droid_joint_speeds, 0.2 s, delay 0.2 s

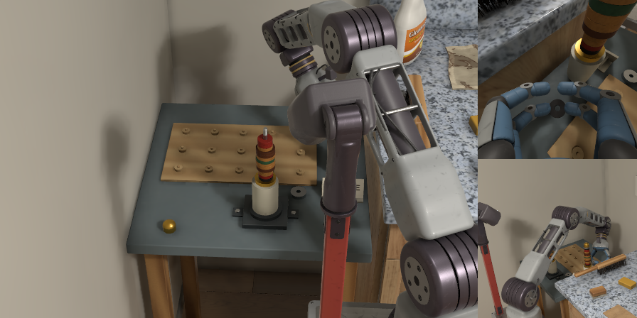R joints -24 54 69 -15 100 -108, 832 159 42, -50 -50 -71, -71 71 0, 9, tips 18 -17 128, 18 8 128, -18 18 131, -18 -18 131. Torso joints 299. Camera -563 249 1118, 77 7 -64, 8 -100 -2

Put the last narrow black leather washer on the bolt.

[-0.16, -0.26, 0.27, 0.11, 0.02, 0.14, 0.93, 0.000, 0.000, 0.000, 0.000, 0.000, 0.000, 0.000, 0.000, 0.000, 0.000, 0.000, 0.000, 0.000]
